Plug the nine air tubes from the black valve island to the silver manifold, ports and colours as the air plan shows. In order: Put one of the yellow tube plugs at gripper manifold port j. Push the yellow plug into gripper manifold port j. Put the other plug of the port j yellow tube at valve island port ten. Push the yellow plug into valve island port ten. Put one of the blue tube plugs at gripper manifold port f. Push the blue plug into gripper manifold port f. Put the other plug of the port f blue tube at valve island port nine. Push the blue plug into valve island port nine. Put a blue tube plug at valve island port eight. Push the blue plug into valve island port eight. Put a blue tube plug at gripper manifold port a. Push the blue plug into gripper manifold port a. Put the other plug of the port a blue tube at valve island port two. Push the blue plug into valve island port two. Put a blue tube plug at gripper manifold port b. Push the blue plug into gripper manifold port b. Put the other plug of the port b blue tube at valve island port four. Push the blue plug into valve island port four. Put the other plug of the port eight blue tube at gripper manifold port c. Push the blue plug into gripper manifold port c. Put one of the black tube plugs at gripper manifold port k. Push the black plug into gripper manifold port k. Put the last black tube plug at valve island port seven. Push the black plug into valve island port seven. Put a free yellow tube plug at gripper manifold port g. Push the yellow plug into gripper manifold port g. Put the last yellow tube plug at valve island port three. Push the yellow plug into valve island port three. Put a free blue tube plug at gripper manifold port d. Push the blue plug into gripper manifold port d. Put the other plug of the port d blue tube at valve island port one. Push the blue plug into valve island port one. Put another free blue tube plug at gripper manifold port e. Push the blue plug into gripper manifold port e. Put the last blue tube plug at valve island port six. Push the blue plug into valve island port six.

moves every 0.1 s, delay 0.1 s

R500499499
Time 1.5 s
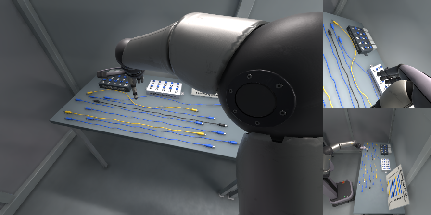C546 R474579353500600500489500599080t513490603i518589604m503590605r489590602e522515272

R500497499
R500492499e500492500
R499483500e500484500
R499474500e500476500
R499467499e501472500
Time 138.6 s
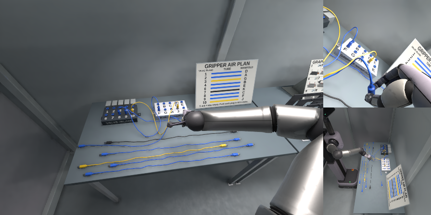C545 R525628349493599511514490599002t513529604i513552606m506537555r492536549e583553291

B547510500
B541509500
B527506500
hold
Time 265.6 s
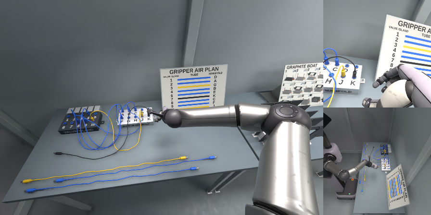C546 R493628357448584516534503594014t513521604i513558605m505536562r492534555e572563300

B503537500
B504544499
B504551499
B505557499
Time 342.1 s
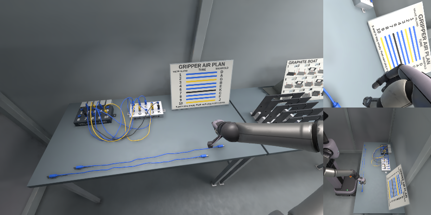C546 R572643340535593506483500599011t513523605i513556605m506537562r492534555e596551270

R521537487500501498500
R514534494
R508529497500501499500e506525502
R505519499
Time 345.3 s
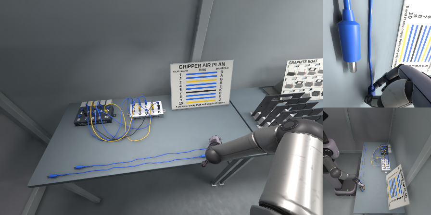C546 R579668339570570511485500599005t512528605i513554606m506537562r492534555e583570293

R500500499t500502499
Rt501506498i501493497
Rt502511496i502488495m500500498r500500498
Rt502515495i503485494m500500497
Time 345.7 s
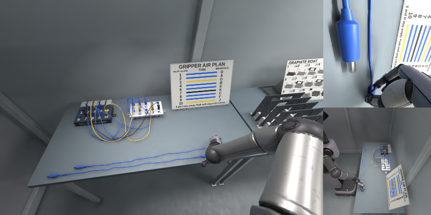C546 R579667340570570511485500599003t512529605i513551606m506537562r492534555e583569293

Rr500500497
Rm500500497
Rr500500498
Rm500500497r500500498
hold
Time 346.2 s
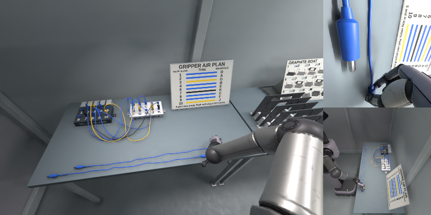C546 R579667340570570511485500599002t513530605i513551606m506537558r492534552e583569293

R499499499m500500497r500500498
R499492499500500501500
R498482499500500503500m500500498r500500498
R494468499500501508500t501512496i501487496m500500498r500501498
R488458498501503514500t501508497i500491497e523473470
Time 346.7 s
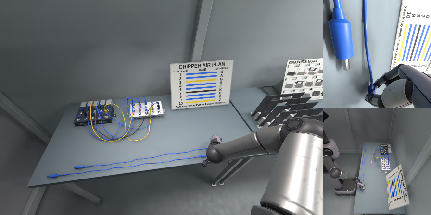C546 R579664339569572511485500599002t512530605i514551606m506537554r492534549e585566290

R476454500501504519500t501506498i500493498r500501499e524473467
R464455501501505522500m500500501r500501500e518478472
R451459505501505524500t501507498e508482483
R443463507502505525500r500500501e503486491
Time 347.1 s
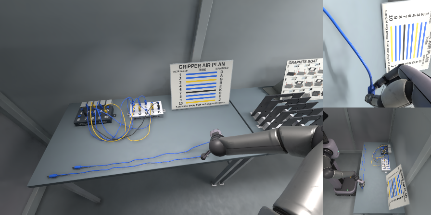C546 R571652340555583509489496599002t513529605i513551606m506537554r492535548e590560284

R439466508502505525500
R438468508502505525500
R437469508501505525500t501508498i501492498m500500501
R437470508501505526500t501510497i501491497
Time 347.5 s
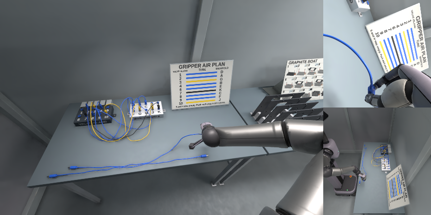C546 R553643342532594508496493600002t513529605i513551606m506537554r492535549e590556282

R438470507501505525500t502511497i502489497m500500499r500501499e490494508
R441471507502505524500t501512496i502488496
R446474506502505522500t501513496i502487496r500501498
R453478505501504519500t501514495i502485494
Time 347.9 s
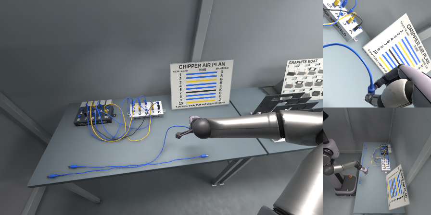C546 R534634344507599509504491600002t513530605i513551606m506537554r492536548e587553285

R467485504501503513500t502514495m500501499
R481491502
Rt502512496i502488496
R497498499500500502500t501508498i501492498
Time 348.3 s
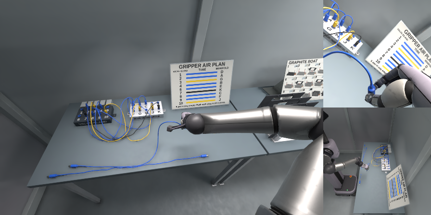C546 R524629346494599509508491599002t513530605i513550606m506538553r492536547e584552287

Rt501506498i501493498m500499501r500500501
Rr500499501
Rm500499502r500499502
Rt500507498 B504503500
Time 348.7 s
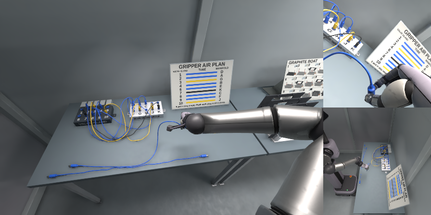C546 R523629345492599509508491599003t513529605i513551606m506537554r492535548e584552287

B513512500
R498500501 B525523500
B536532501
B542536501
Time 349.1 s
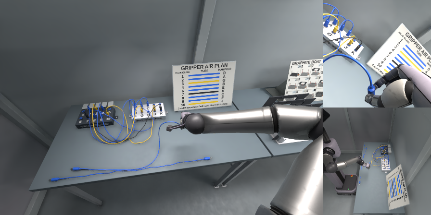C546 R522629346492599510508491599002t512529605i513551606m506537555r492535549e584552287

B541536501
B535531500
B524522500
B512510500
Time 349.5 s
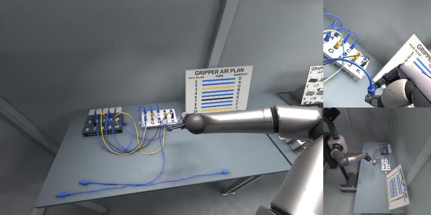C546 R524629345493599509508492599002t512529605i513551606m506537555r492535549e585552285

hold
hold
hold
hold
